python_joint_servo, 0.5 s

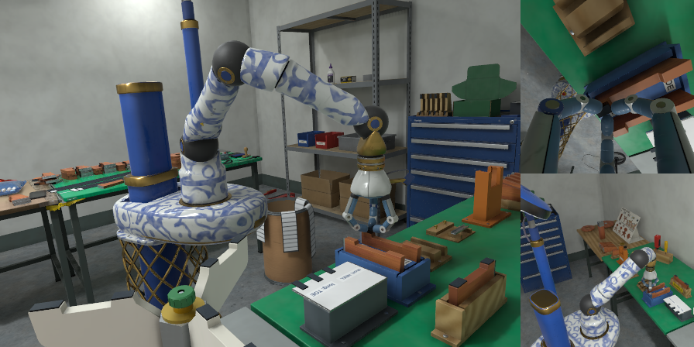R joints 33 49 49 93 137 -59 -69, 562 -3 97, -1 0 -100, 15 -99 0, 16, tips 0 -17 132, 13 7 131, -13 8 132. Torso joints 515. Base. Camera 787 -804 431, -53 82 -22, 85 53 -8
arm.servo_j([0.582, 0.861, 0.863, 1.625, 2.398, -1.022, -1.198])
arm.gripper.move(0.016)
arm.move_thumb(0.000, -0.017, 0.132)
arm.move_index(0.013, 0.007, 0.131)
arm.move_middle(-0.013, 0.008, 0.132)
torso.move(0.515)
base.move(0.000, 0.000, 0.000)

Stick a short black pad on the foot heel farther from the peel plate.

arm.servo_j([0.579, 0.864, 0.854, 1.639, 2.393, -1.004, -1.173])
arm.gripper.move(0.014)
arm.move_thumb(0.000, -0.015, 0.132)
arm.move_middle(-0.013, 0.006, 0.131)
